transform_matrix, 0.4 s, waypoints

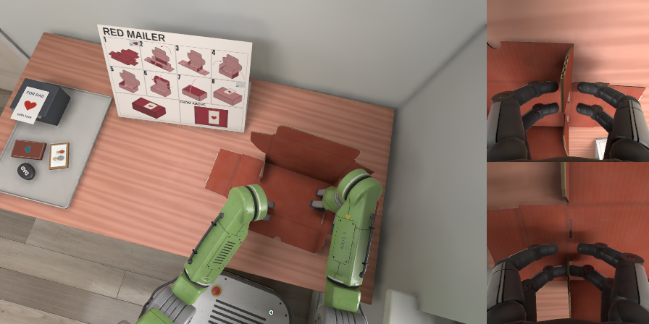R 537 -128 26, 1 0 -100, -2 100 0, 25, tips 18 -20 131, 18 21 131, -18 8 130, -18 -7 130. L 461 98 34, 17 0 -99, -1 100 0, 25, tips 18 20 131, 18 -21 131, -18 -21 130, -18 21 131. Base. Camera 304 70 981, 28 9 -96, 34 -94 1
right matrix: -1.000 -0.017 0.007 0.537 -0.017 1.000 0.003 -0.128 -0.007 0.003 -1.000 0.026; gripper: 0.025; thumb: 0.018 -0.020 0.131; index: 0.018 0.021 0.131; middle: -0.018 0.008 0.130; ring: -0.018 -0.007 0.130
left matrix: -0.986 -0.011 0.167 0.461 -0.011 1.000 0.000 0.098 -0.167 -0.002 -0.986 0.034; gripper: 0.025; thumb: 0.018 0.020 0.131; index: 0.018 -0.021 0.131; middle: -0.018 -0.021 0.130; ring: -0.018 0.021 0.131
base: 0.000 0.000 0.000

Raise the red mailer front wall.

right matrix: -1.000 -0.016 0.003 0.536 -0.016 1.000 0.003 -0.128 -0.003 0.002 -1.000 0.024; thumb: 0.018 -0.021 0.131; index: 0.018 0.020 0.131; middle: -0.018 -0.001 0.125; ring: -0.018 0.001 0.125
left matrix: -0.940 -0.010 0.340 0.421 -0.009 1.000 0.005 0.095 -0.341 0.002 -0.940 0.032; middle: -0.018 -0.020 0.130; ring: -0.018 0.021 0.130
